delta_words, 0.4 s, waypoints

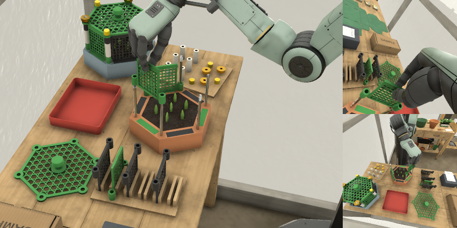R -37 762 1044, -9 100 -4, -81 -9 -59, 0, tips 20 48 148, 22 67 150, 8 55 76, -14 52 68. Camera 1038, 2 67 75, 100 -3 0

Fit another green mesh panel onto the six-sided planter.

R left 1 down 13t502514495i502484494m500499500r500500500
